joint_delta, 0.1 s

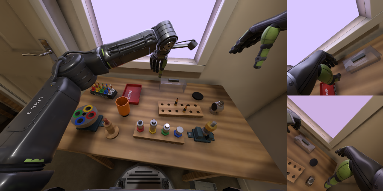R joints 118 68 -72 100 -92 100 -149, 440 -360 264, 0 0 -100, 100 0 0, 96, tips 15 -12 123, 21 106 124, 4 106 125, -13 107 122, -28 104 102. L joints 99 1 -78 75 61 -91 67, 547 -87 129, -1 1 -100, -100 5 1, 30, tips 15 -24 124, 21 -69 125, 4 -69 125, -12 -70 122, -28 -72 109. Torso joints 262. Camera 103 -3 412, 70 0 -72, 0 -100 0

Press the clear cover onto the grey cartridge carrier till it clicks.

L499418502399492535452501t500500500i500500500m500500500r500500500l500500500
